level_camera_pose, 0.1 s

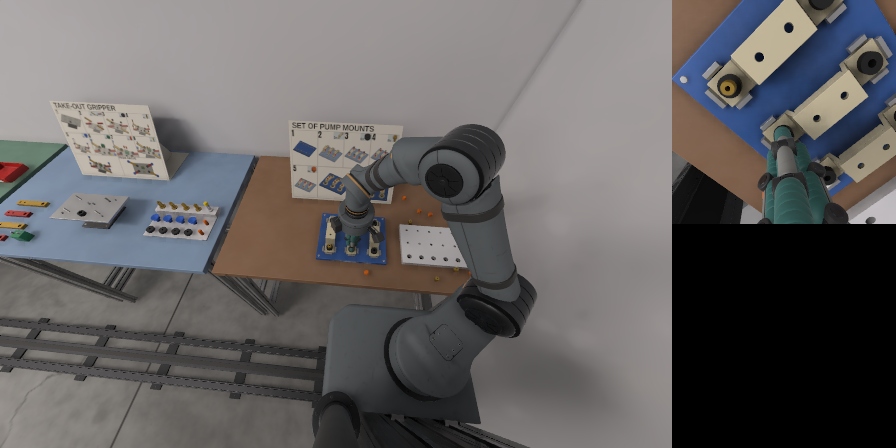R 55 680 373, 0 100 1, 9 -1 100, 13. Base. Head 5 56. Camera 1587, 0 83 56, 100 0 0
R514670343500600501509499600013 B500500500 E500500

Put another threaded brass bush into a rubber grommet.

R514671343500600501509499600000
